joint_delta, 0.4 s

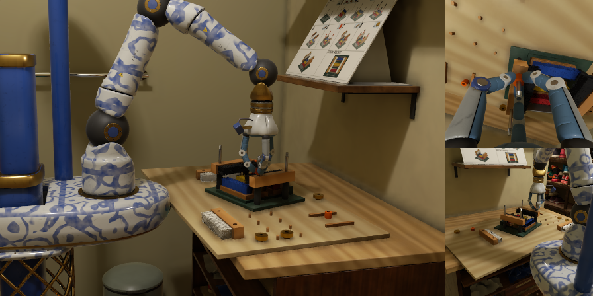R joints -12 17 -32 111 10 55 -116, 446 -108 124, -1 -1 -100, -3 100 -1, 12, tips 0 -14 146, 12 7 146, -13 7 146. Torso joints 519. Base. Camera -7 -1385 445, 26 95 -20, 97 -26 3

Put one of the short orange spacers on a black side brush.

R502503502505502491498488t500507497i492495496m507495496
